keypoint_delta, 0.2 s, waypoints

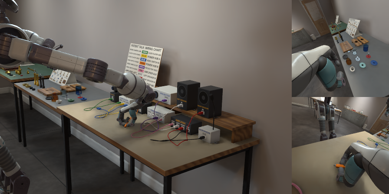R -125 770 2161, -10 97 -23, -92 0 39, 2, tips 24 41 133, 27 71 135, 9 54 93. L -728 534 2825, 20 97 14, 59 0 -81, 11, tips 24 -36 133, 26 -80 135, 8 -54 93. Base. Camera 1571, 0 26 97, 100 0 0

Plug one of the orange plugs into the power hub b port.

R499497500497500501505500497t500503500i500496499m500499500 L500500500t500500500i500500501m500500500 B500500500
